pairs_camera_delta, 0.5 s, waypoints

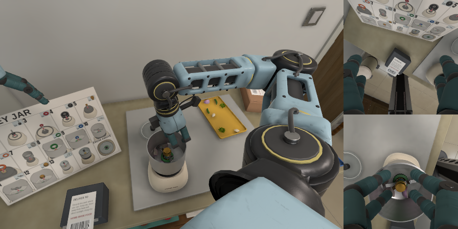R 11 68 513, 15 62 77, 44 65 -62, 28, tips 18 -22 131, 19 22 131, -19 22 131, -19 -22 131. L -381 -11 393, 0 69 72, 69 -52 50, 112, tips 19 66 131, 19 -66 131, -19 -66 131, -19 66 131. Base. Head -46 46. Camera 658, 0 -69 -72

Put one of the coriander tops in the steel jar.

R: position x=+135 y=-39 z=+132 rotation rx=-2.3 ry=-1.2 rz=+6.7 grip=+1 thumb thumb_x=+0 thumb_y=+0 thumb_z=+0 index index_x=+0 index_y=+1 index_z=+0 middle middle_x=+0 middle_y=+0 middle_z=+0 ring ring_x=+0 ring_y=+0 ring_z=+0 | L: position x=+1 y=+0 z=-1 | base forward=+0 left=+0 turn_left=+0.0
